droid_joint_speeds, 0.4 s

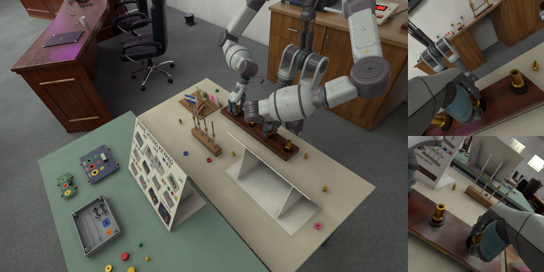R joints 31 32 -63 119 2 -82 66, 484 -10 58, -1 1 -100, 100 5 -1, 18, tips 21 36 153, 34 74 155, 9 75 154. L joints 69 46 -94 94 99 -89 -129, 480 238 58, 1 -2 -100, 99 10 1, 18, tips 22 -38 154, 34 -77 154, 9 -75 154. Torso joints 566. Base. Camera 1160 815 1017, -31 -61 -73, -80 58 -14

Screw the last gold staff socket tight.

[-0.16, -0.41, 0.18, -0.17, -0.45, -0.82, 0.72, 0.98, 0.000, 0.000, 0.000, 0.000, 0.000, 0.000, 0.000, 0.000, 0.000, 0.15, -0.16, -0.27, 0.13, -0.41, -0.31, -0.75, 0.97, 0.000, 0.000, 0.000, 0.000, 0.000, 0.000, 0.000, 0.000, 0.000, 0.000, 0.000, 0.000, 0.000]
